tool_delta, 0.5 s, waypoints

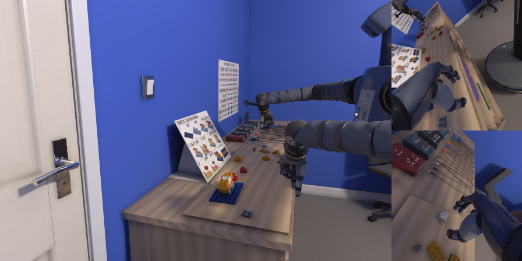R 419 310 1666, 0 100 -1, 53 1 85, 51, tips 15 13 125, 24 80 126, 7 80 125, -10 40 66, -22 39 60. L 314 338 810, 0 100 0, -28 0 -96, 46, tips 15 -16 124, 23 -77 126, 6 -77 125, -10 -41 66, -22 -39 59. Base. Camera 440, 0 18 98, 100 1 0

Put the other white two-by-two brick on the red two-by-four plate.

R507545571499500502501t500500500i500500500m500500500r500500500l500500500 L499500500500500500501t500500500i501500500m500500500r500500500l500500500 B500500500
